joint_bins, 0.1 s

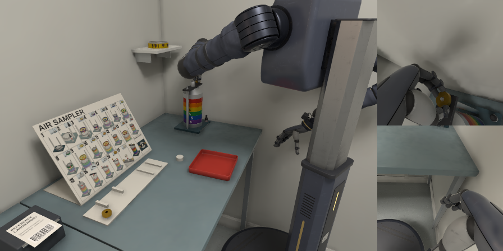R joints -57 25 -6 115 25 -18 15, 150 -201 -13, -7 37 -93, 100 -3 -8, 96, tips 15 -12 123, 21 106 124, 4 106 125, -13 107 122, -28 104 102. L joints 63 4 -61 68 33 -71 36, 656 -53 256, -1 0 -100, -95 33 1, 21, tips 14 -29 124, 23 -66 124, 6 -64 123, -10 -40 62, -21 -40 56. Torso joints 845. Camera -404 827 572, 73 -56 -40, -61 -79 -1

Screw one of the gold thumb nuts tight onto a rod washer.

128 128 128 128 128 128 128 255 128 128 128 128 128 128 128 128 128 128 128 128 128 128 128 128 128 128 128 128 128 128 15 128 128 128 128 128 128 128 128 128 128 128 127 128 128 128 128
